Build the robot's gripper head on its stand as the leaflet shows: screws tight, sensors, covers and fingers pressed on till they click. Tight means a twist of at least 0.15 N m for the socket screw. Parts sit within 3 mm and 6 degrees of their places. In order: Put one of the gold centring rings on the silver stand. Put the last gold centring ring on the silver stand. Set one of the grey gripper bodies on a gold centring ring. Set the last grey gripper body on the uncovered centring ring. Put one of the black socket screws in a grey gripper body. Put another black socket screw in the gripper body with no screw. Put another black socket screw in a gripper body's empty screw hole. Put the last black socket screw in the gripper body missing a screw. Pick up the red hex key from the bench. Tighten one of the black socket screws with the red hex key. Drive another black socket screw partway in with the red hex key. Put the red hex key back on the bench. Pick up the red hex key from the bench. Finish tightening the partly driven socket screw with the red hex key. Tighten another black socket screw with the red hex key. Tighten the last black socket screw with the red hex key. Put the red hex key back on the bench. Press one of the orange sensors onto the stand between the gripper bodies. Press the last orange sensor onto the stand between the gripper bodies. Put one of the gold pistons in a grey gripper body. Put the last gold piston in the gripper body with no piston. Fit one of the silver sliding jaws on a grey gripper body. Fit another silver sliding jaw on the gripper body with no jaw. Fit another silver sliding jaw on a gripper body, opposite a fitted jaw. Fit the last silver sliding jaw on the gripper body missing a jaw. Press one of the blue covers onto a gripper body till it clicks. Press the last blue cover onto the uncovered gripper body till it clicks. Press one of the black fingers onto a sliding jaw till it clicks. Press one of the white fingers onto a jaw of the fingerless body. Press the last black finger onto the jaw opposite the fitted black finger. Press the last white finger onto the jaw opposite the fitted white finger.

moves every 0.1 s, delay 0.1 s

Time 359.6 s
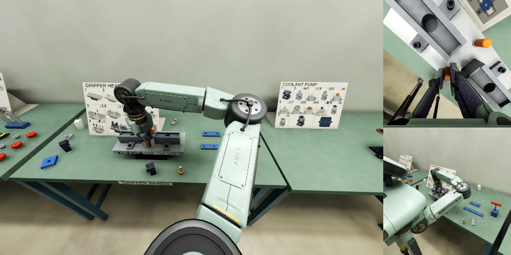C541 R448605343500600501573500568013e535551320 E501541

R500504500
R500506500
R500508500
R500510500
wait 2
R500506500
R500503500
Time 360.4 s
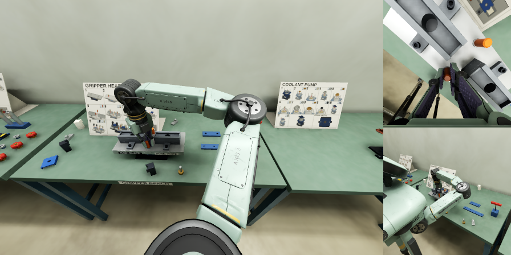C541 R448605343500600501573500568013e535551320 E501541

R500500500
R500497500
hold
hold
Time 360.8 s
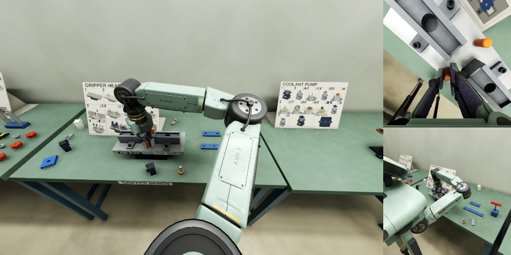C541 R448605343500600500573500568013e535551319 E501541

R500497500500499500510
hold
R500498500
hold
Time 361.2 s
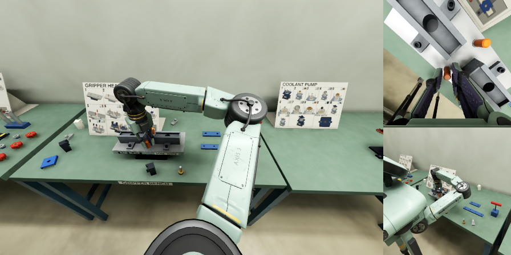C541 R448604343500600501572500569023e535551319 E501541

hold
hold
R500494500
R501487500
R503478499
